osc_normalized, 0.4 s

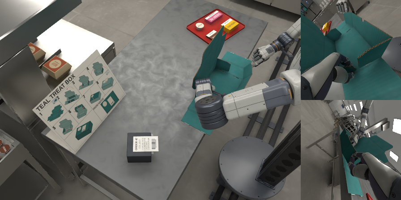R 289 -267 867, 50 31 -81, 20 87 46, 0, tips 33 78 95, 29 108 121, 5 40 64, -10 37 59, -22 37 54. L 408 111 862, 1 10 -100, -2 99 10, 22, tips 15 -44 122, 21 -57 121, 4 -106 124, -12 -102 122, -28 -82 109. Base. Camera 229 964 2010, 31 -50 -81, -85 -53 0

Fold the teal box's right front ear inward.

[0.293, 0.287, 0.057, 0.002, -0.019, 0.241, 1.00, 0.000, 0.000, 0.000, 0.000, 0.006, 0.002, 0.000, 0.000, 0.000, 0.000, 0.000, 0.000, 0.000, 0.000, 0.000, 0.000, 0.000, 0.000, 0.000, 0.000, 0.000, 0.85, 0.000, 0.000, 0.000, 0.000, 0.000, 0.000, 0.000, 0.000, 0.000, 0.000, 0.000, 0.000, 0.000, 0.000, 0.000, 0.000, 0.000, 0.000]
